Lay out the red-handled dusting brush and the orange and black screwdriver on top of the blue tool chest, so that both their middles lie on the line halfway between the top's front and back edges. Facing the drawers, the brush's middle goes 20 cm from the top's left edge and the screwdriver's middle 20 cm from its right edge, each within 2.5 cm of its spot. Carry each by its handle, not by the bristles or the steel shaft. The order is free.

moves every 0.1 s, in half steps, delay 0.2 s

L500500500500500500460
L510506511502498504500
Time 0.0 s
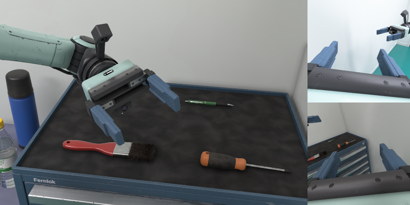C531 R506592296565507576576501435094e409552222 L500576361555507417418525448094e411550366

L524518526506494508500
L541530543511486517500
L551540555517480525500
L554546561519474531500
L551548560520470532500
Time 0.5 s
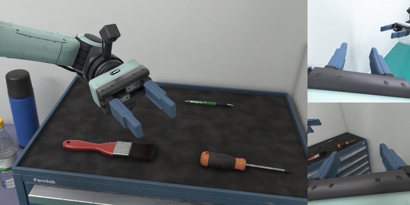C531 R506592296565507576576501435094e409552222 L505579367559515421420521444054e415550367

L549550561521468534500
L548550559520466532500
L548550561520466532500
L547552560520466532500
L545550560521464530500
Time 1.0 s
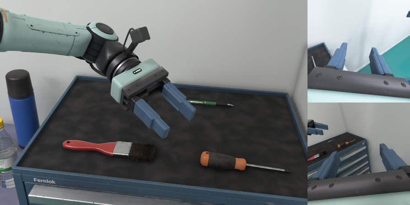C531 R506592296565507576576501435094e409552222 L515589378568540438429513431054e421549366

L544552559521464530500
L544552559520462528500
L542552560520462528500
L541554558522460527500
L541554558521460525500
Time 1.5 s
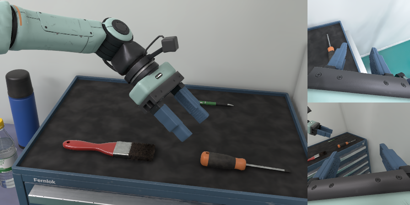C531 R506592296565507576576501435094e409552222 L524600390569561462446510417054e427548365

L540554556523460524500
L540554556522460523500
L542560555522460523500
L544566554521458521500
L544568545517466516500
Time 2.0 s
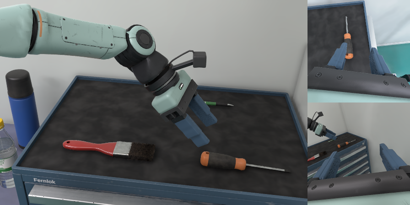C531 R506592296565507576576501435094e409552222 L532611401564576491468516407054e434549366

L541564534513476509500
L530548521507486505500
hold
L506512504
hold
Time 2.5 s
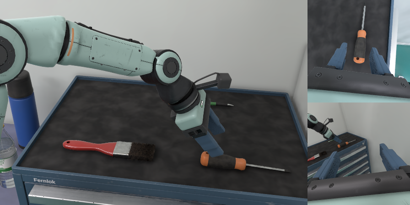C531 R506592296565507576576501435094e409552222 L539622408558581508482522404054e443551369

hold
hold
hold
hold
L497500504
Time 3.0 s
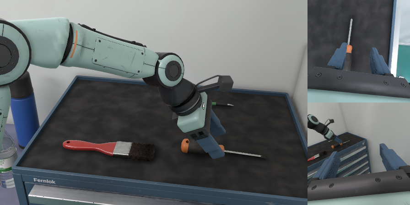C531 R506592296565507576576501435094e409552222 L539623408558581508482522404054e443551369

L492496520502498499500
L483494539503496501500
L477512558504496500500
L476536561504496500500
L482552546504496500500
L489552528
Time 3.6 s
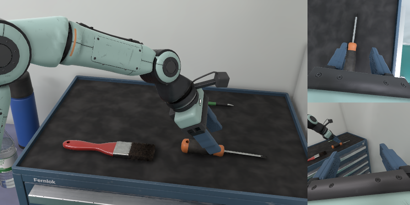C531 R506592296565507576576501435094e409552222 L537623414557581510484523404054e444552370

L494542512
L497534504
hold
hold
L500504500
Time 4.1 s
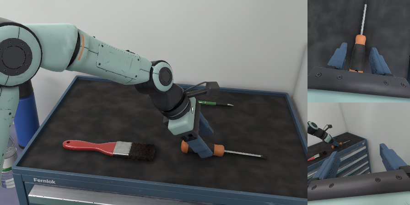C531 R506592296565507576576501435094e409552222 L535632419557581512485525404054e446553372

L500502500500500500462
hold
hold
hold
L500498500
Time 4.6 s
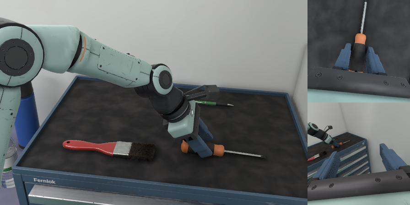C531 R506592296565507576576501435094e409552222 L535633419557581512485525404031e446553372

L501484502
L500468504
L503452512
L504450518
L504460518
hold
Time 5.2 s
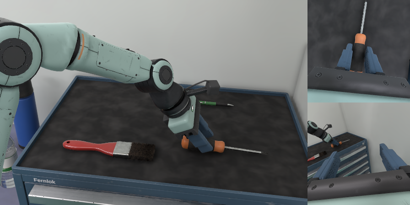C531 R506592296565507576576501435094e409552222 L535628420557581512485525404031e446553371

hold
hold
hold
L504494518500494500500
L507490537498484501500
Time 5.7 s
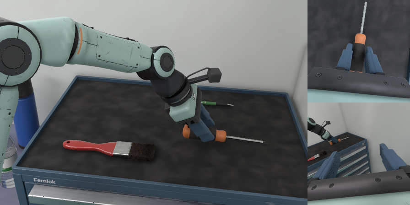C531 R506592296565507576576501435094e409552222 L536624422557581512485525404031e446553371

L510490562498472501500
L512496576498462501500
L515512582500458500500
L514526575502456499500
L510540557502464499500
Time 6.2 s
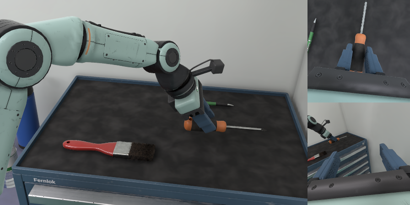C531 R506592296565507576576501435094e409552222 L538623433553582521503524403031e450556375

L506546535502474499500
L502544519502484499500
L500536509
hold
L500510500
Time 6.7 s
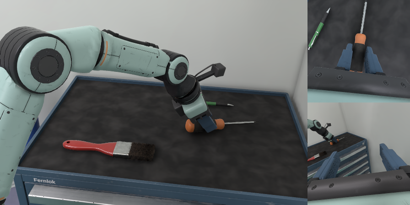C531 R506592296565507576576501435094e409552222 L539632440549581532520525405031e455559378

hold
hold
L500502500500500500523
hold
hold
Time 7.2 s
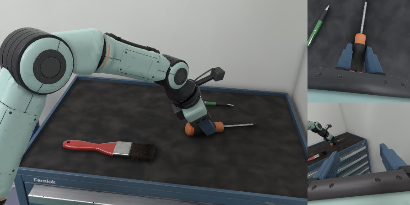C531 R506592296565507576576501435094e409552222 L539633441549581532520525405051e456559378

hold
L499496498
L492476497
L482454495
L455432490498502501500
L426424485496506502496
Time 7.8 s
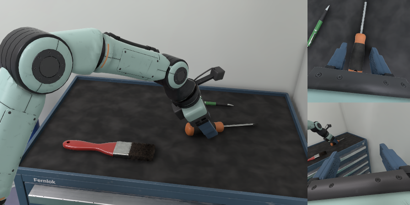C531 R506592296565507576576501435094e409552222 L538630440549581532520525405054e454558377

L396430479494510501500
L378446473492514502500
L368464471492518502500
L364476468490520503500
L363486469489522501500
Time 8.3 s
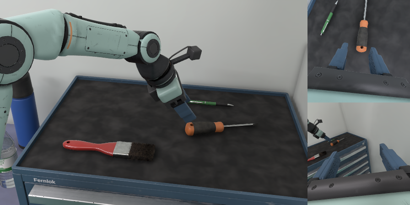C531 R506592296565507576576501435094e409552222 L519618436550583526514522403050e439550369

L360492468489522501500
L360498468489522501500
L359504466489520501500
L361508465489520501500
L362514467489520501500
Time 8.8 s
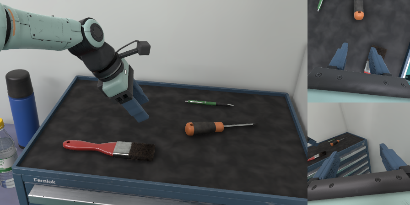C531 R506592296565507576576501435094e409552222 L491616430552584513500515401050e423547360

L364520468489520501500
L372530469492516502500
L400538473494512501500
L434540479
L467530487
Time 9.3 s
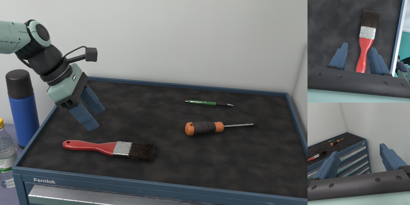C531 R506592296565507576576501435094e409552222 L465620424553585502488510401050e412547355

hold
hold
hold
L498502501
hold
hold
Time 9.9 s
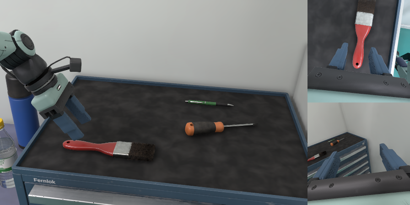C531 R506592296565507576576501435094e409552222 L461624422553585500486509401050e411548355

L513518496
L525534492
L533548491
L530550494
L522544496
L516534497
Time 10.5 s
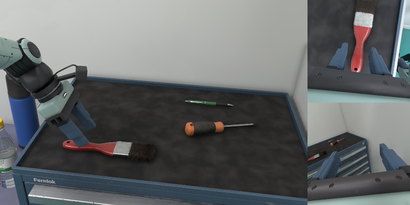C531 R506592296565507576576501435094e409552222 L465630421553585500486508401050e412548358

hold
hold
hold
L500502500500500500460
L500502500500500500460
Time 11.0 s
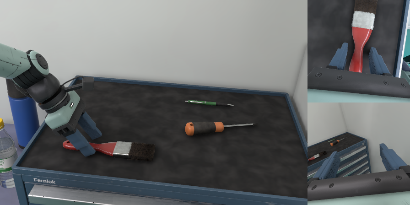C531 R506592296565507576576501435094e409552222 L467634421553585500486509401050e414548360

L500502500500500500460
L500500500500500500490
L500498500500500500490
L501484502500500500490
L501468506
L503454514
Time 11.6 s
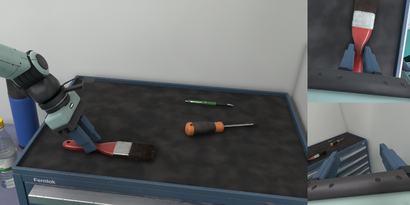C531 R506592296565507576576501435094e409552222 L467634421553585500486508401024e414548359

L505450520
L503462516
L503478510
hold
hold
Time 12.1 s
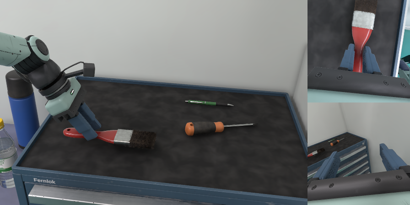C531 R506592296565507576576501435094e409552222 L468626424553585500486509401024e414547358

hold
hold
L504492522500494500500
L509484547500486500500
L516482579501474502500
L520488601501464502500
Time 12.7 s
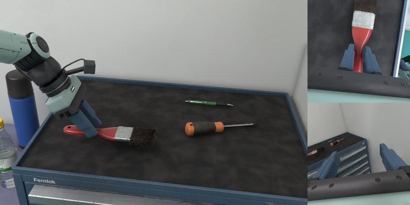C531 R506592296565507576576501435094e409552222 L468625426553585501489509401024e416548360

L522506614500456500500
L521526612502454499500
L516544588501462497500
L510554557502474499500
L505550529
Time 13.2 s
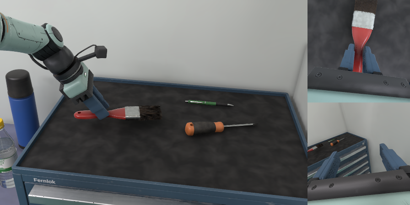C531 R506592296565507576576501435094e409552222 L472627447550585515515508402024e430550369

L502540513502494499500
L500526504
hold
hold
hold
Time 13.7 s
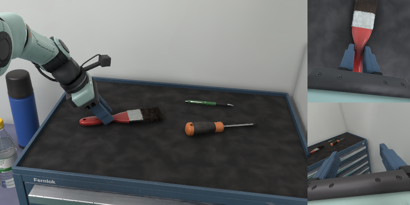C531 R506592296565507576576501435094e409552222 L473634450550585519521509403024e436551373

hold
L499500498500500500526
hold
hold
L500500500
L499490498
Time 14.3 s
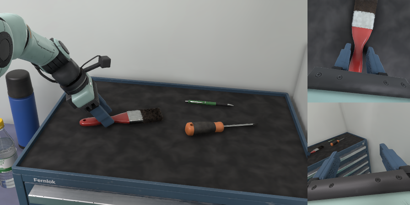C531 R506592296565507576576501435094e409552222 L473635450550585519521509403050e435551373

L496472497
L490446489
L485422478
L479406461500500500540
L476400445500500500540
